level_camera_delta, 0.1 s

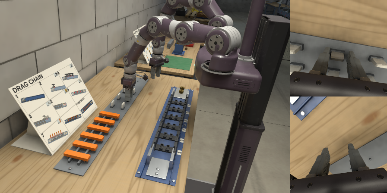R 108 575 1500, 0 100 1, -65 0 -76, 44. L -50 624 1260, 0 100 0, -25 0 -97, 42. Base. Camera 656, 3 44 90, 100 -7 0

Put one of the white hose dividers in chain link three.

R501500499500500500497 L500500500500500500460 B500500500
